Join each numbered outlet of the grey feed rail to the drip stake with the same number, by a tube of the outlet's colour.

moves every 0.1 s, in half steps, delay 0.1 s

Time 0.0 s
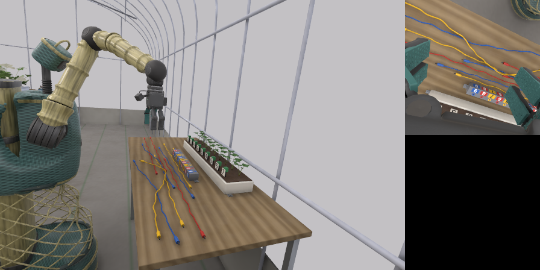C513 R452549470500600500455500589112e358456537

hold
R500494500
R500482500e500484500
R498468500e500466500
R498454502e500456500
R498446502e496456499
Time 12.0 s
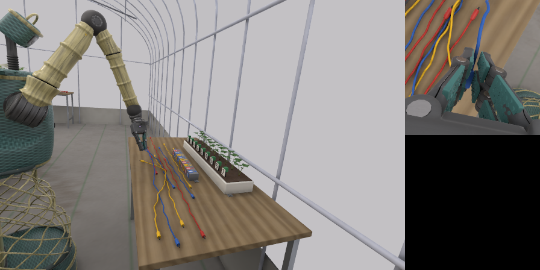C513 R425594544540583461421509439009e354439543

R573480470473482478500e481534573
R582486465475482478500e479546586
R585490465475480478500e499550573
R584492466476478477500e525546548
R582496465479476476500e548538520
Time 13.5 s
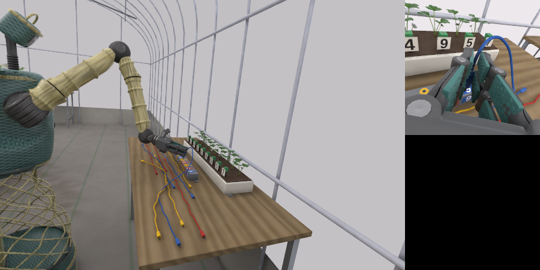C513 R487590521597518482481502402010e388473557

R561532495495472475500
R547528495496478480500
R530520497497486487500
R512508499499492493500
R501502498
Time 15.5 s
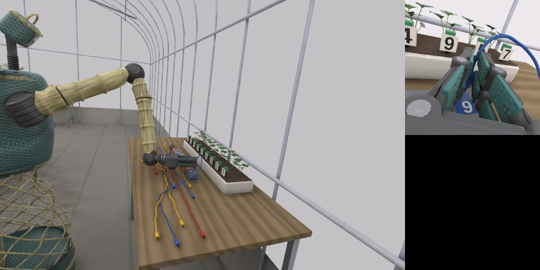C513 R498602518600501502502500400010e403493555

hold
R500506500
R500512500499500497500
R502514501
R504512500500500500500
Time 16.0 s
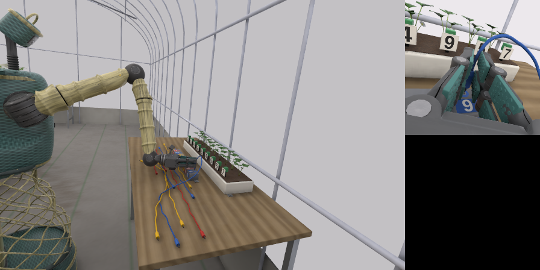C513 R498604518600500502502500400010e404496556

R503512499
R502516501501500503500
R502524501
R502526501500500504500
R503528499499500506500
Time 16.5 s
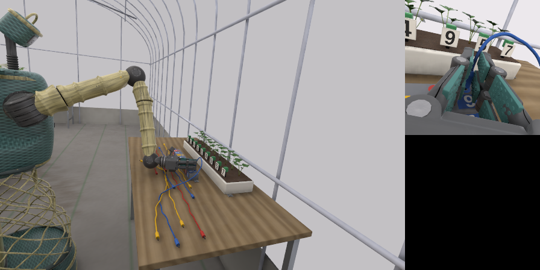C513 R498606518600500501501500400010e405498556

R504532500
hold
hold
hold
hold
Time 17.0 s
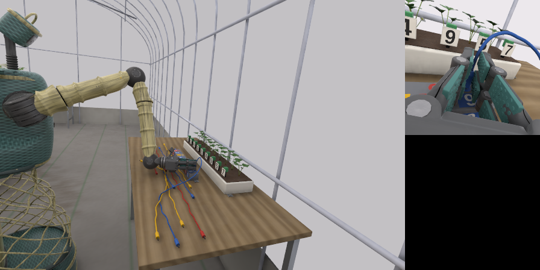C513 R498607518600500501501500400010e406499556

hold
hold
R503524499
R504528500
hold
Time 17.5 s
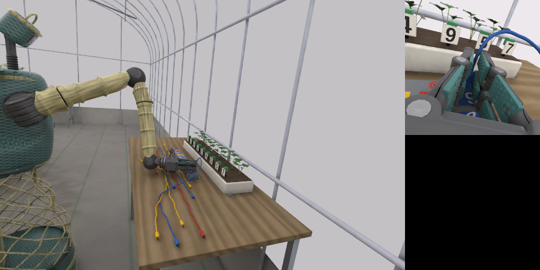C513 R498607518600500501501500400010e406499556

hold
R503518499
R502508501501500503500
R500500500500500500500e501492494
R500494500
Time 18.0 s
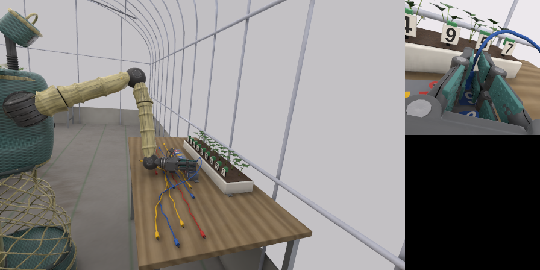C513 R498607518600500501501500400010e406498556

hold
R500494500501500498500
hold
hold
R500494500499500497514
hold
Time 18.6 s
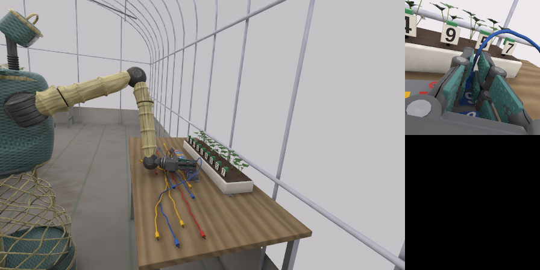C513 R498607518600500501501500400010e406498556

hold
hold
R488500501
R466492501
R448482501502506505500
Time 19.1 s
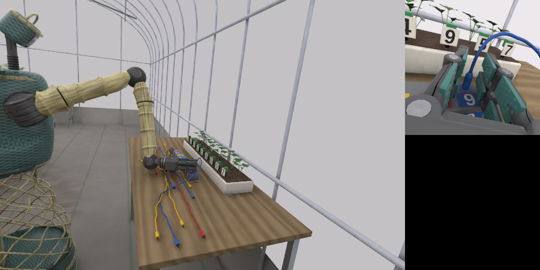C513 R497606518600499501501500400024e405497556

R446472500505516512500
R451466500507524517504
R458464499507528521500
R465466503509530522504
R470468507509532522500
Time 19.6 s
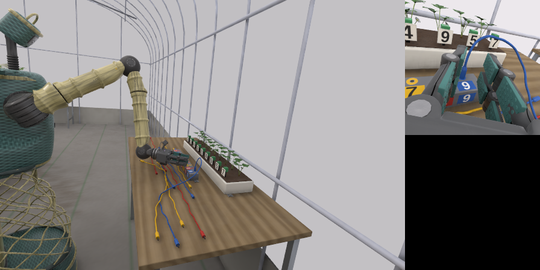C513 R484598518598513484484504401031e392477556

R470474519512532522500
R469478529512532522500
R469482538514530521505
R468486546514530521500e439460514
R467490553517530520500e447466511
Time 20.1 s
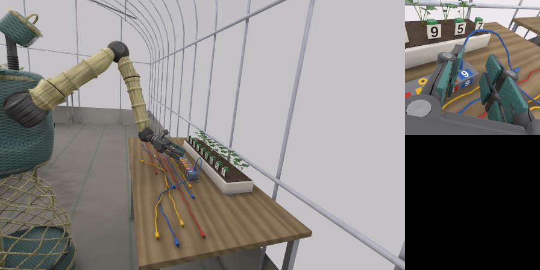C513 R476593524586534461456508411036e375463559

R470492554519530521500e459470502
R472494555520528519505e478468482
R472494555521528520500e497466458
R473494554523526521500e513464439
R473494554524524519503e524466429
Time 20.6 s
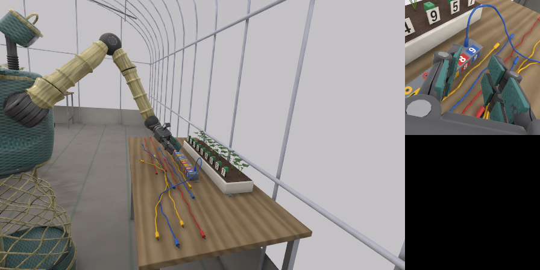C513 R468591539566555448432512427041e370455553

R472494555526524520505
R472496555527522518500
R473502554529520519503
R474506552529518519500
R477510546530518520503
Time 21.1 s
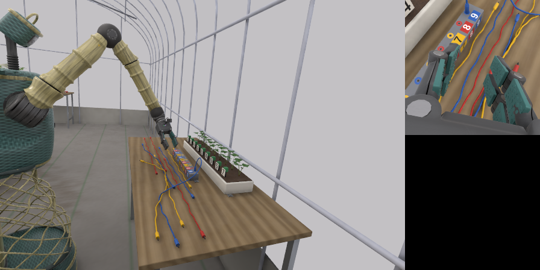C513 R460590553544576453417515446049e378449535

R479516541530516520500
R481520538530514520503e557512419
R482524536532512521500e560520416
R484528532531512522500
R486534529531510522500
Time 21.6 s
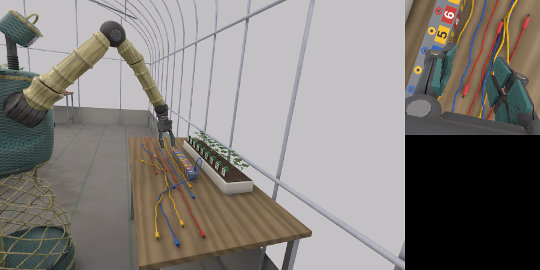C513 R455595564524593472409512461054e392453516

R487538525531510522505
R490542520531510522500
R492542516528508521500
R495534511521504515500
R495522509513502509500
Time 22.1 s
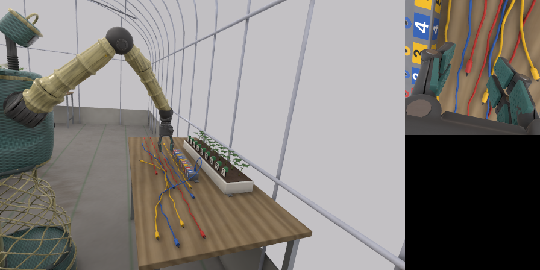C513 R452605570503600496404502471059e407464498

hold
hold
hold
hold
hold
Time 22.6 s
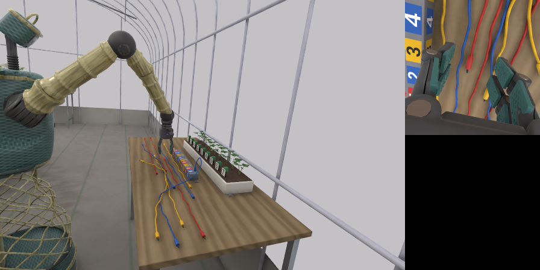C513 R451607571501600500404501471059e408465496

R500518500501498503460
R501536498501494503460
R504552497499492502460
R503552499500492500500
R500536500e517524506
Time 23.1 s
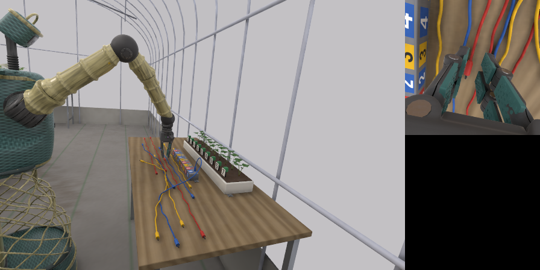C513 R452615571499600500406499467016e412471498

R500518500
R500506500
hold
R496502500
R492500498
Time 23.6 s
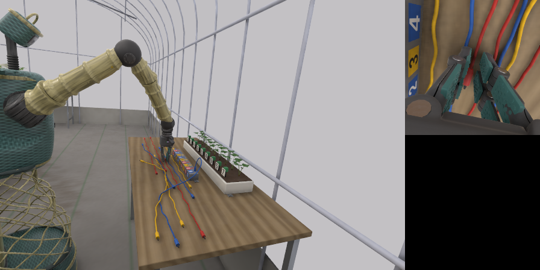C513 R452619571499600500406499466016e414473499

R490500497
R490502497
R496508498
R502512501
R502512501
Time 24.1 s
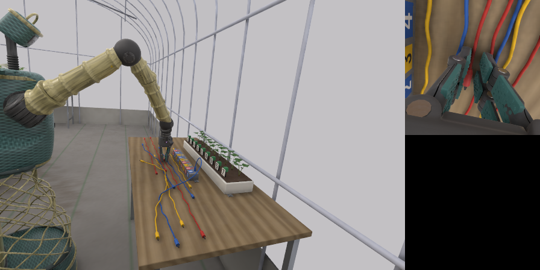C513 R450620570499600500406499466016e414473499

hold
R500508500500500500484
hold
hold
hold
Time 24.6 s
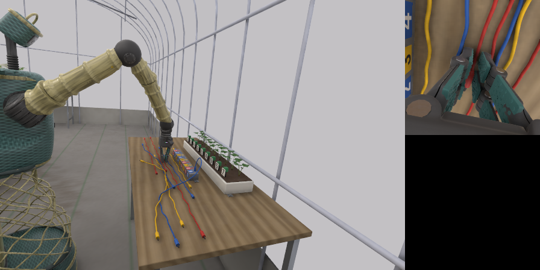C513 R450621570499600500406499466010e414473499

hold
hold
R504492497497498496500
R505476494493496492500
R507458490486492484500
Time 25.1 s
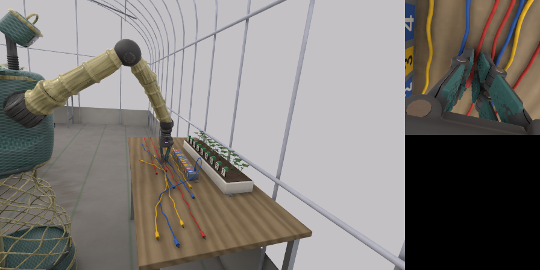C513 R451619570502600498406501465010e412471501

R507446486478488478500
R510444485473486473500
R513446482473486473500
R513452482474486476500e432456573
R514456480474486476500e434464574
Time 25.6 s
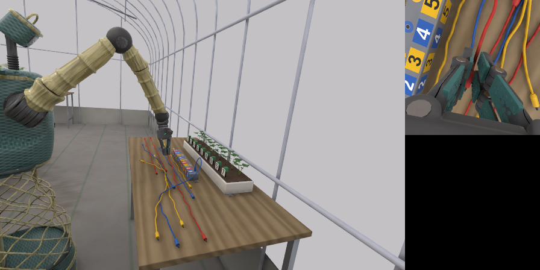C513 R454605565525595479413512452010e394456519

R515462479474484476500e431470579
R516464477474482476500e430476581
R521468472475482474500e433484580
R523472467477482475500e434492581
R525476463476482477500e437502585
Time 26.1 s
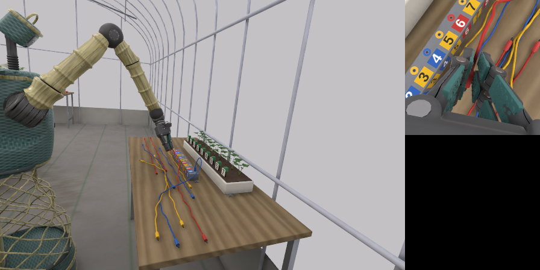C513 R460596558549580466425518436010e377450539

R527480460476482477500e440512588
R531484457477480475500e442522594
R532488454477478475500e448534595
R534492450479478476500e460542588
R534494450480478477500e482542563
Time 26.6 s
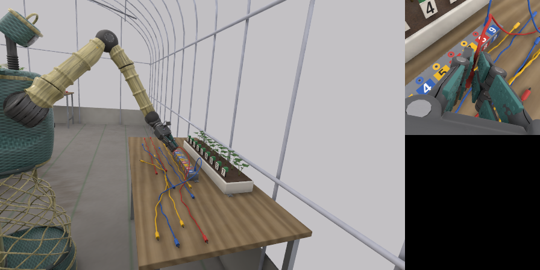C513 R468592546571559462443517420010e363456561

R533496452480478477500e511536532
R533498452481476475500e536528505
R535502457483476476500e552526490
R536504464483474476500e558532487
R536506469484474474500
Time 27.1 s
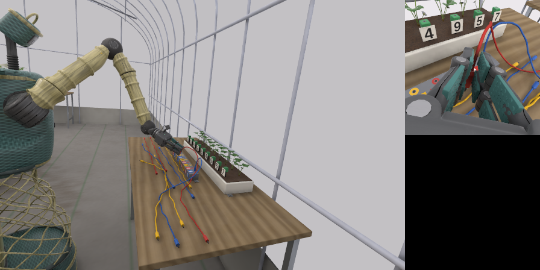C513 R478592534589537472466513407010e372464563

R538510474484474474500
R539514480486476475500
R540518487486476475500
R542522492487474473500
R542524497488474474500
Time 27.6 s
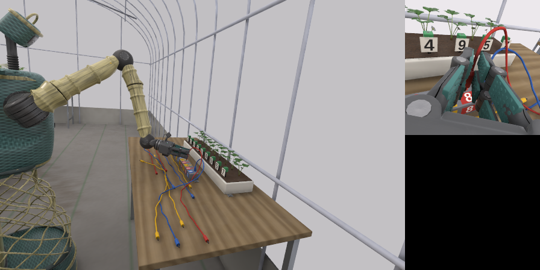C513 R488596530599512491490505401010e387481565

R535520497490480479500
R525514499492488485500
R512506499496494491500
hold
hold
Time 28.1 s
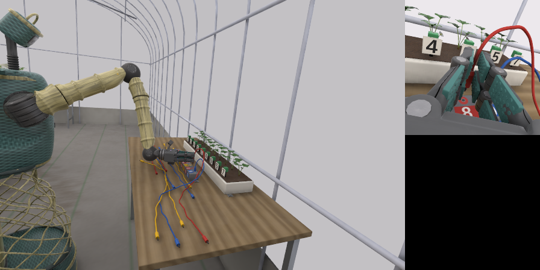C513 R494599529600500502502500400010e394493566

hold
hold
R498510499
R496520498499500502500
R496522498
R498518499
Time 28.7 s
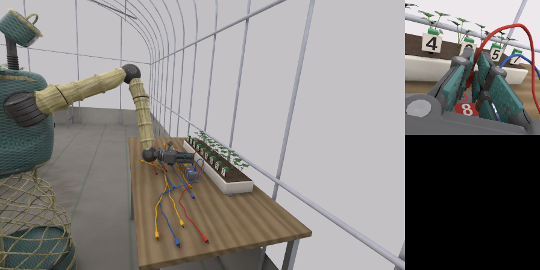C513 R494602529600501502502500400010e396495567

R501512498
R504508500502500501500
R504512500501500503500
R500518500
R500522500501500503500
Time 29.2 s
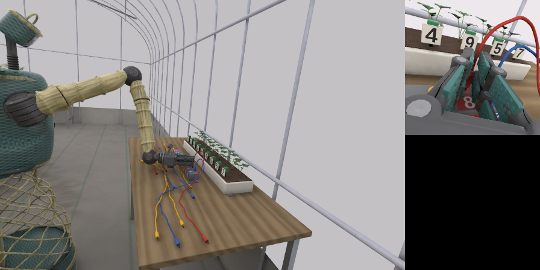C513 R494605529600502501501500400010e397498566

R502528501500500504500
R502530501499500506500
R502532501
R502532501e509504491
Re506500492
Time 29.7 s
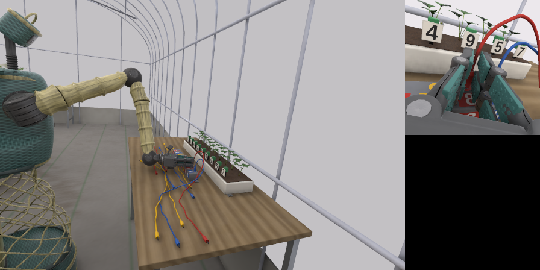C513 R494607529600501501501500400010e398500566

hold
hold
R502514501500500504500
R500506500501500503500
R500500500502500501500
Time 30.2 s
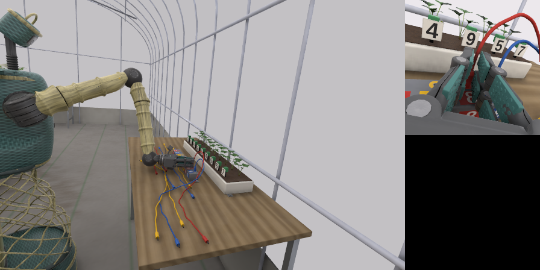C513 R494607529600501501501500400010e398499566

R500494500500500500500
hold
hold
R500492500501500498514
hold
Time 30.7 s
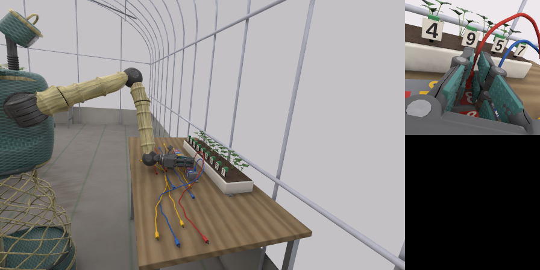C513 R494607529600501501501500400010e397499566

R497498501
hold
R487500500
R465492498
R448480501502502505500
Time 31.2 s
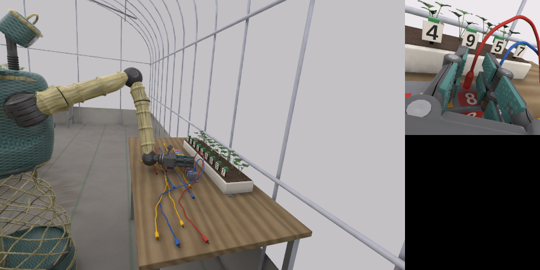C513 R492606529600501501501500400024e396498567

R441466502504504518503
R444458501508506529506
R448456501509508536500
R452462507508510538503
R448468514508510538500
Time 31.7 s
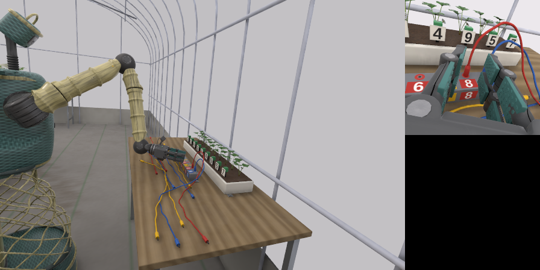C513 R478597529597522497495505400033e382472561

R442476522510510538504
R434480529510510538500
R434484534508508538503e431420459
R433490536508508538500e443428449
R435494535510510538504e439442465
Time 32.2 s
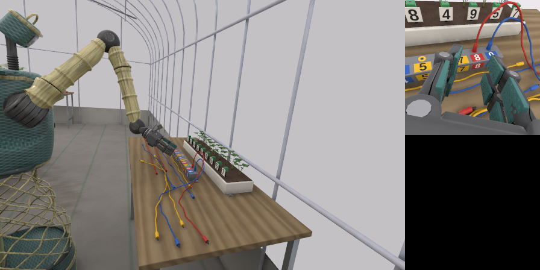C513 R461592536584553492484509402039e364449551

R437494536510510538500e429458494
R435492539510508538503e421470514
R433492540510508538500e421480523
R447496529507508530500e441488519
R477498515e475494505
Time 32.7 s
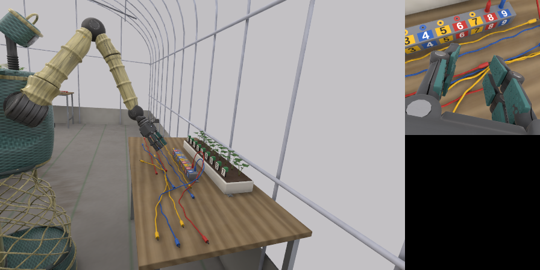C513 R444590545561579491473510404046e345442553

Re502496492
hold
R500500500e511494483
Re514492476
Re517490475
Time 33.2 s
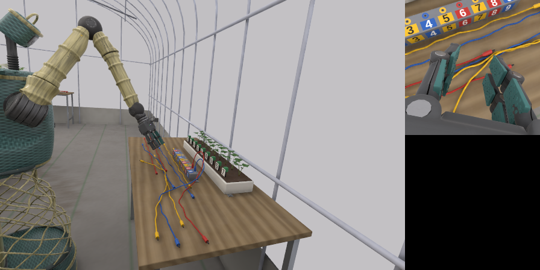C513 R442590546558581491471510405046e347440549

Re517490475
Re520490470
Re522490466
Re524490461
Re527490455
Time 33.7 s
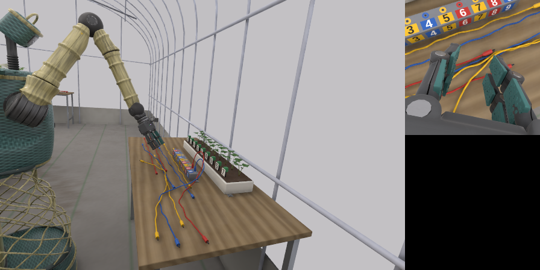C513 R442590546558581491472510405046e352438541

Re530490450
Re535490444
Re538492438
R493502501502502505503e524494456
R478504509504504515500e498494486
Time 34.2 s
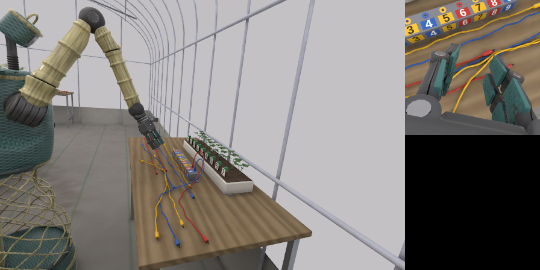C513 R442590546557581491471510405046e360436528

R462504521505504521500e499492479
R456508525507506526503e528492440
R455518522508508533500e564502404
R455528522508508538504e582516396
R457534523510510538500e590530402
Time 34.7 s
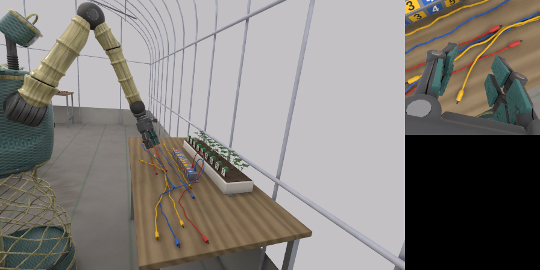C513 R432593551537593493464507407055e369435513

R460540522510510538503e601546401
R467548517510508538500e610564401
R474550512510508534500e603570415
R482542509507506526500
R487528507504504515500
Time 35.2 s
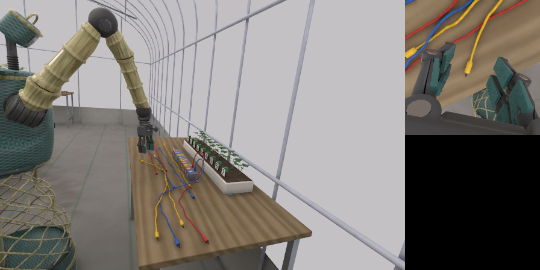C513 R423604556505600499455501411058e394450492

R494512504503502508500
hold
hold
hold
R498522499498500499461
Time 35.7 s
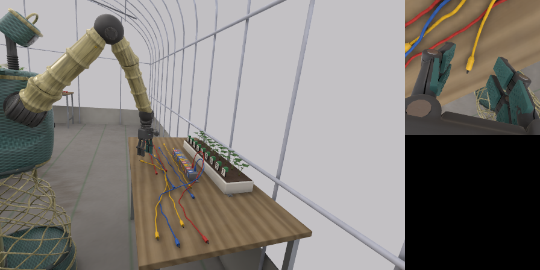C513 R422607556499600500454500411058e397453489

R499546497
R503560499
R503556499
R498540499501498498500
R497522501
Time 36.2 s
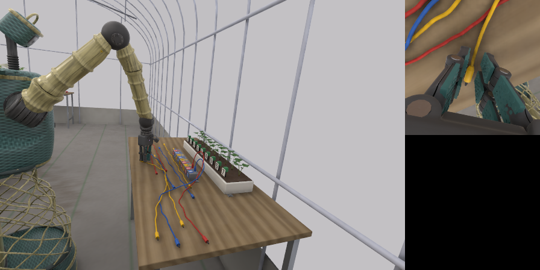C513 R423619556500600500454499411019e402458499

R499508502
R500504500500500500490
R500504500500500500490
R500504500500500500491
R500504500500500500494
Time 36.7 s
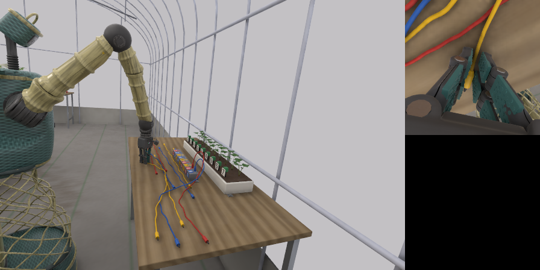C513 R423621556500600500455500411011e402459500

R500504500500500500495
R500504500498500499495
hold
hold
hold
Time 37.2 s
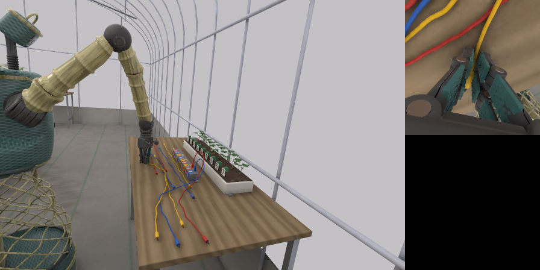C513 R423621556500600499455499411010e402459500

hold
Re503504499
Re509508487
Re513512478
Re515514474
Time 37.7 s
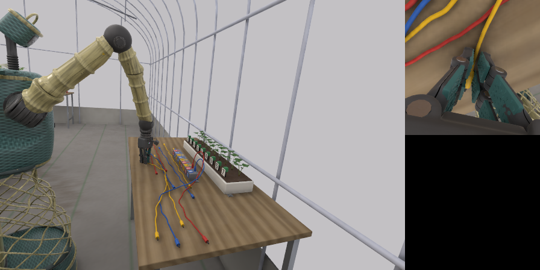C513 R423621556500600500455499411010e404461496

R500494500499502497500e503502486
R505480498496502491500e482480509
R510458498490502484500e452452541
R516442495483502476500e423432578
R521438493478502469500e402428605
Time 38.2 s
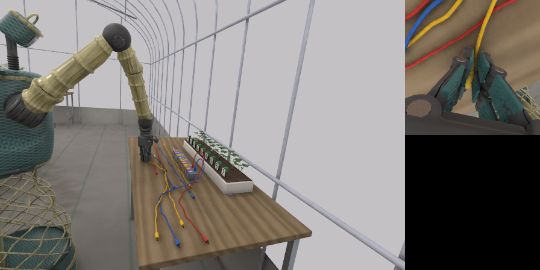C513 R424615555508600495454499411010e396453502

R523440494477502466500
R526446493476500468500
R530452490476500468500
R535458488476498468500
R540462487477496466500
